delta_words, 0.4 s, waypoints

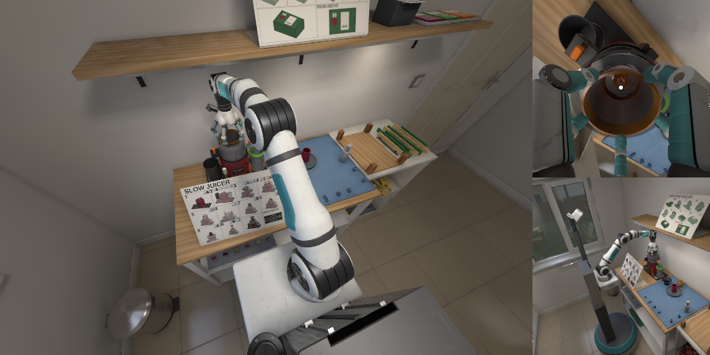R -178 566 704, -2 100 2, 99 1 13, 97, tips 0 -57 146, 54 -18 146, 34 45 146, -33 45 146, -53 -18 146. Base. Head -20 52. Camera 856, 0 79 61, 100 0 0

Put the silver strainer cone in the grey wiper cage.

R down 12 away 1 tipnear 1 tipright 1 close 15t500520496i466514490m476474490r524472490l533514490 B500500500 E503500
